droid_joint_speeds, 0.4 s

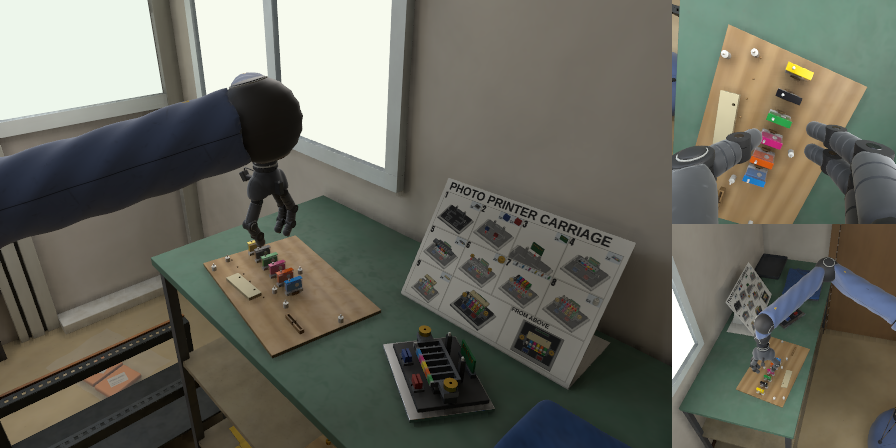R joints 44 109 -54 95 -80 11 147, 387 -921 112, 1 -2 -100, 41 -91 2, 54, tips 0 -39 177, 15 37 179, -15 38 178. Torso joints 626. Base. Camera -691 -567 736, 79 -39 -47, -45 -89 -1

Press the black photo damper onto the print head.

[-0.34, -0.21, 0.36, -0.13, -0.03, -0.07, 0.24, 0.64, 0.000, 0.000, 0.000, 0.000, 0.000, 0.000, 0.000, 0.000, 0.000, 0.003, 0.000, 0.000, 0.000]
